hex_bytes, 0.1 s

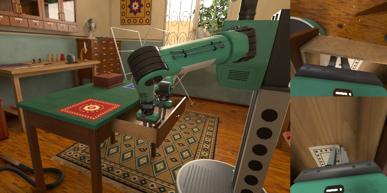R 128 470 1055, -5 99 -11, 91 0 -41, 16. L 33 467 855, 5 99 12, -91 -1 41, 16. Base. Camera 1148, 1 29 96, 100 -4 0

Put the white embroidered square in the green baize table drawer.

800800800800800800DB3800800800800800800D3C800800800
